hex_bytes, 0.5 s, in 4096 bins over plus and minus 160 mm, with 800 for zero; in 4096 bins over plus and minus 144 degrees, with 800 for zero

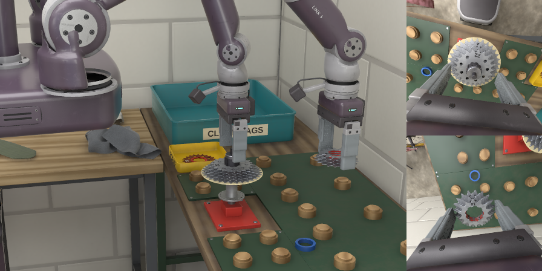R 266 466 1219, 0 100 0, -29 0 96, 84. L 65 508 1369, 0 100 0, -24 0 97, 94. Base. Camera 670, 0 33 94, 100 0 0

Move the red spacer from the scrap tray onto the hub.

7FE7FF8028008008003C67DFC2B6168017FE801000800800800
